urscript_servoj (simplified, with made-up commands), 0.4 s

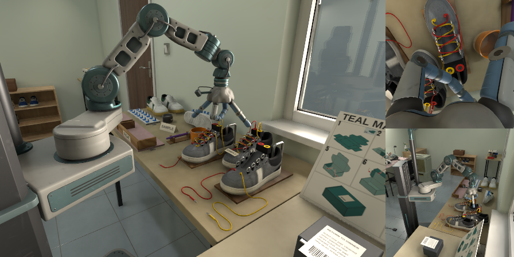R joints -33 69 35 86 0 58 -41, 561 -166 148, 0 0 -100, 100 10 0, 0, tips 0 -8 128, 124 0 139, 0 9 128, -124 0 139. Torso joints 586. Base. Camera -229 -583 456, 77 54 -35, 58 -82 0
servoj([-0.5819, 1.1991, 0.6191, 1.5092, 0.0021, 1.0111, -0.7160])
rq_move(255)
set_thumb([0.000, -0.008, 0.128])
set_index([0.124, 0.000, 0.139])
set_middle([0.000, 0.009, 0.128])
set_ring([-0.124, 0.000, 0.139])
set_torso([0.586])
set_base([0.000, 0.000, 0.0000])

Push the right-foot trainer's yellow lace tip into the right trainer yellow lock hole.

servoj([-0.5834, 1.1980, 0.6249, 1.5120, 0.0026, 1.0032, -0.7138])
set_thumb([0.000, -0.005, 0.126])
set_index([0.122, 0.000, 0.140])
set_middle([0.000, 0.004, 0.124])
set_ring([-0.122, 0.000, 0.140])
